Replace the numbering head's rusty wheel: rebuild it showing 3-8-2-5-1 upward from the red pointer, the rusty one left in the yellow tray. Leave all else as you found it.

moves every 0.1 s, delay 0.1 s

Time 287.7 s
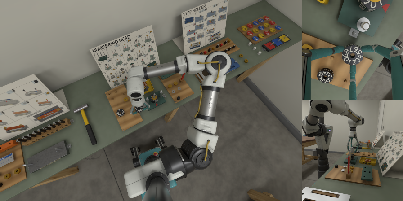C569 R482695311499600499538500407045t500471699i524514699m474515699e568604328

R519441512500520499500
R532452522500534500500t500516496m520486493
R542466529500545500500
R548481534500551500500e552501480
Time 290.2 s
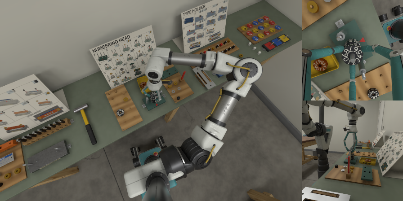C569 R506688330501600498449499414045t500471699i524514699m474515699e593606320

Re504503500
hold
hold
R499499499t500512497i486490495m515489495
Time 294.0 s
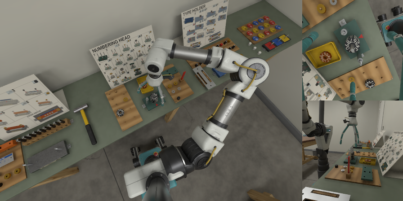C569 R504673330500600500455500411165t500411700i577545700m422545700e591600317

R466500499500478500500t500512500i491495499m509495499
R465500499500477500500t500512500i491494500m509495500
R465500499501476500500t500512500i490494500m511494500
R465500499501476500500t500512500i489494500m511494500
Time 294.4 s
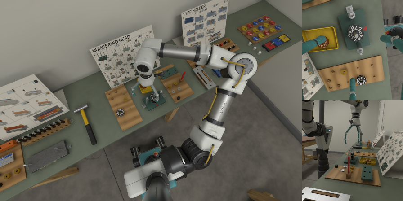C569 R493674330501600500479500402134t500428700i564537700m436537700e580599321

R465500500500477500500t500512500i490494500m510494500e471499510
R466500499500477501500t500512500i489494500m510494500
R466500500500477501500t500512500i489494500m510494500
R466500499500477501500t500512500i490494500m510494500
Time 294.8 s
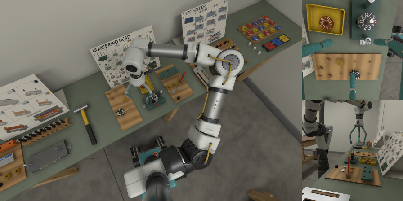C569 R483674330500600500503500400106t500443700i552530699m448530699e572599324

R466501499500477500500t500512500i490494500m510494500
R465501499501477500500t500512491i490494498m510494500
R465503499501477500500t500512480i490494489m510494491
R465507499501476501500t500512471i490494480m510494481
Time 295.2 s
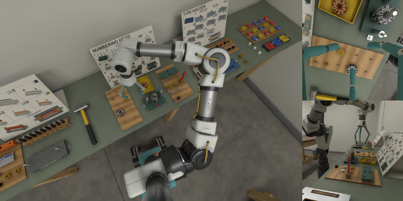C569 R472675330501600500529500404073t500460693i538522698m461522699e561600327

R466514499500477500500t500511479i490494473m510494471
R468524500500478500500t500505490i491495481m509495479
R471535500500481500500t500503498i498499490m507496489
R479546499500486501500t500503500i499499498m502499498e481522510
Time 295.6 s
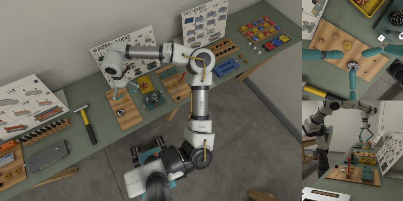C569 R460682331501600500556499417041t500473668i524514668m477513668e548605330

R487553499500491501500t500501500i498499499m501499499
R494556498t500505497i491495497m506496497
R498555498t500501500i498499500m501499500
R499547498t500504499i497498499m504498499
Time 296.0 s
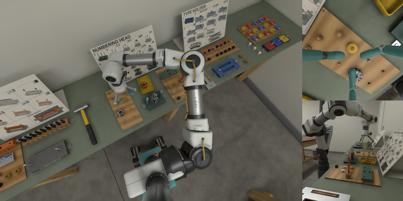C569 R457700331500600500562500422031t500477666i518511666m481510666e544613333

R500537499t500498502i503502502m498502502
R500522498t500498501i502501501
Rt500498501
Rm499500500
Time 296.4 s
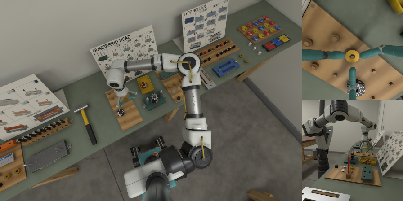C569 R457710330500600500562500422036t500476668i521512667m479512668e543617335

hold
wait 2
R499502500
R499505500
R499507500
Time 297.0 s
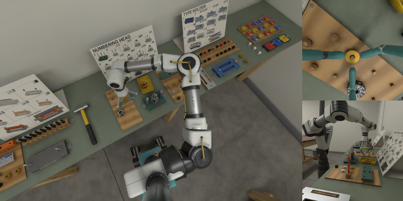C569 R457711331500600500562500421036t500476668i521512667m479512668e543618335

R499507499
hold
R500502498
hold
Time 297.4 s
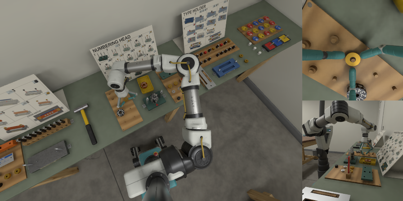C569 R457713331500600500562500421036t500476668i521512667m479512668e543619335

Rt500503500i498499500m503499500
Rt500505500i496498500m505498500
R499499499t500505500i496498500m505498500
Rt500504500i496498500m503498500
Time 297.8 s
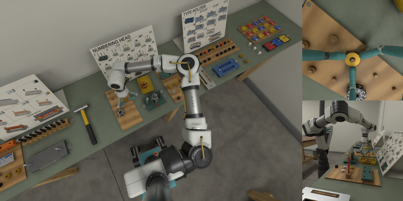C569 R457713331500600500562500421027t500481668i518510667m483510668e543619335

Rt500507496i492495496m508495496
Rt500513492i485491491m515491490
Rt500515491i481489488m519489488
Rt500513492i483490489m518490489
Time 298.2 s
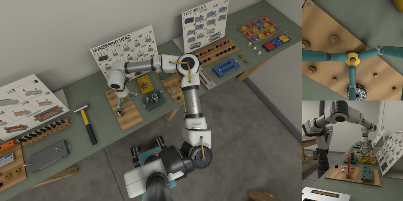C569 R457713331500600500562500421024t500483666i517510667m484509667e543619335

Rt500512493i484491490m517491490
Rt500511494i484491491m516491491
R500498499
R500495499
R500491499t500510495i485491491m515491491
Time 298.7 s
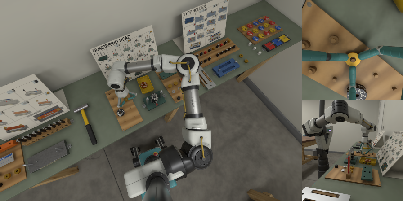C569 R457713331500600500562500421024t500484666i517510667m484509667e543619335

R499484499
R499477499
R499469499i485492491m515492491
R500462498e504483494
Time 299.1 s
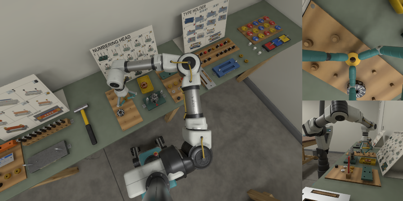C569 R457709331500600500562500421024t500483666i517510667m484509667e544617335

R502458498e507480493
R504457499
R510458498
R516460498500501500500
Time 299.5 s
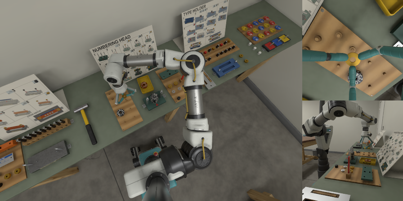C569 R457696331500600500562500422024t500483666i517510667m483509667e545611333

R524466498500502499500
R531473498500503499500
R537482498500504499500
R540489498500504500500
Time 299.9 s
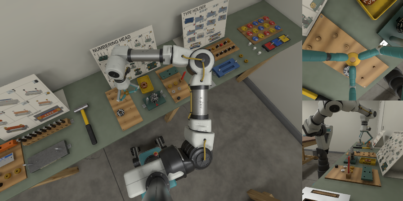C569 R464685331500600500561500420024t500483666i517510667m483509667e553606331

R542494498500504500500
R542496497500504500500e543501493
R543498497
R542499497500504499500
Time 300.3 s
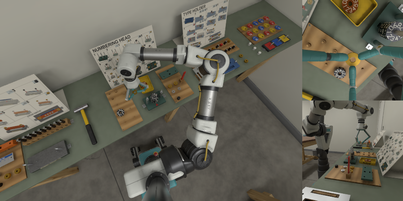C569 R478682331500600500557500418024t500483666i517510667m483509667e567606329

R543499497500504499500
R542499498500504499500
R543499498500504499500
R541500498500503500500
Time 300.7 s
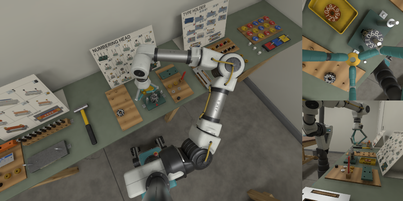C569 R492682330500600500553500415024t500483666i517510667m483509667e581607326

R535505497500503500500
R526509497e527509490
R515509498e516506494
R506505499500501499500
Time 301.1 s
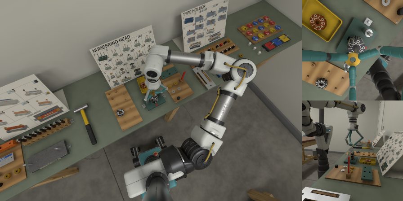C569 R504684330499600500550501413024t500483666i517510667m483509667e593611322

hold
hold
hold
R499501498
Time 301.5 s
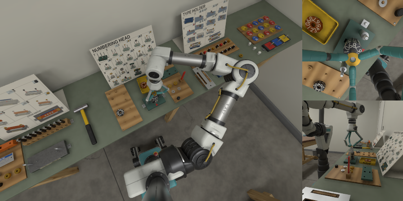C569 R506685330500600500549500413024t500483666i517510667m483509667e594611322

R500504498
R500507498
R500508499
R499511499
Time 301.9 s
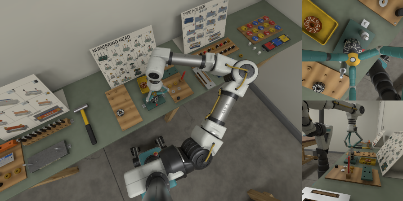C569 R506687330500600500549500413024t500483666i517510667m483509667e594612322

R499514499
R499516499
R500516498
R500516498t500509495m516493490
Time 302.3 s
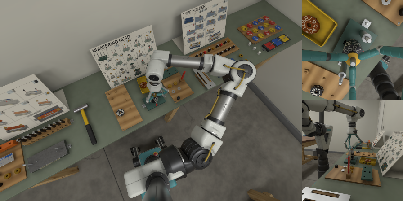C569 R506692330500600500549500413024t500483666i517510667m483509667e594614323

R499515498
R499510499
hold
hold
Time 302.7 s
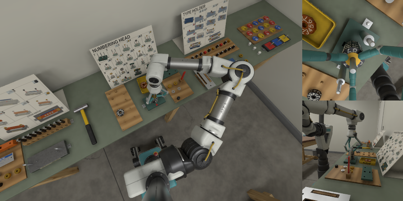C569 R506697330500600500549500413024t500483666i517509667m484509667e594616324

Rt500510495i483492490m516492490
hold
hold
Rt500505498i491496496m509496496
Rt500500499i500500501m501500500
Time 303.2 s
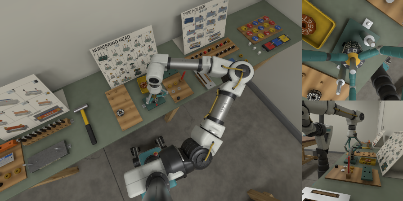C569 R506697330500600500549500413024t500483666i517509667m484509667e594616324

Rt500499500i501500500m499500500
Rt500498500i502501500m498501500
Rt500497501
Rt500494501i503502500m496503500
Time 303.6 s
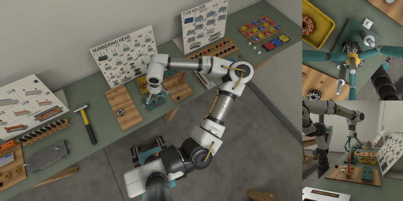C569 R506697330500600500549500413026t500482666i518510667m483509667e594616324

Rm497502500
hold
Ri501501500
hold
R499494499
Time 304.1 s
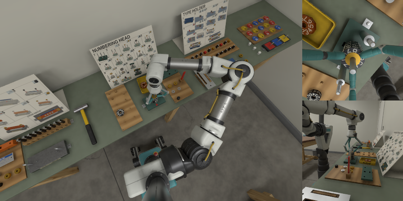C569 R506697330500600500549500413035t500476667i521512668m479512667e594616324

R499485499t500499501
R499475499
R500468498
R500462499e503486492
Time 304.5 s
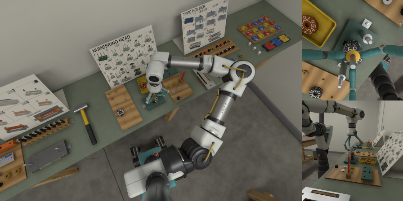C569 R506691330500600500549500413036t500475668i521512668m479512667e594614323

R500458499
R499458499
R499463498
R499473498
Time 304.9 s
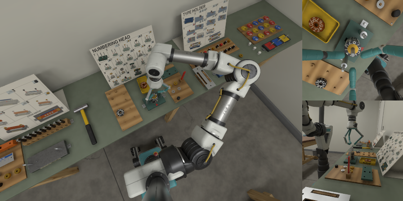C569 R506677330500600500549500413036t500475668i521512668m479512667e594609321

R499484499
hold
hold
hold
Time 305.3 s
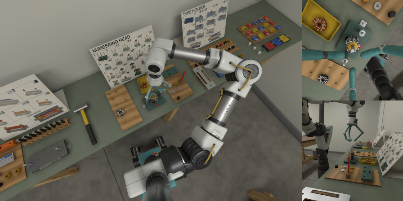C569 R506674330500600500549500413036t500475668i521512668m479512667e594608320

hold
Rt500491510i507504510m493504510
Rt500469526i525515526m474515526
Rt500446528i546527529m453527529
Rt500449517i549528517m450529517
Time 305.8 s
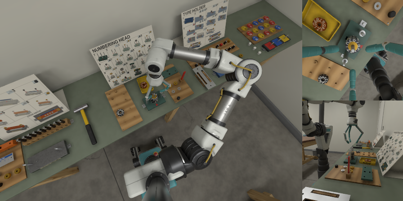C569 R506674330500600500549500413084t500450690i541524690m459524690e594608320

Ri532518504
Rt500485500m488507500
hold
hold
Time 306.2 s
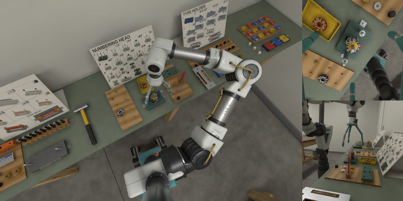C569 R506674330500600500549500413175t500405700i583548699m417548700e594608320

R487499493t500503500i497498500m502499500
R474499488t500509500i492496500m507496500
R459500482t500511500i489494500m510494500e464486510
R450500479t500511500i490494500m509495500
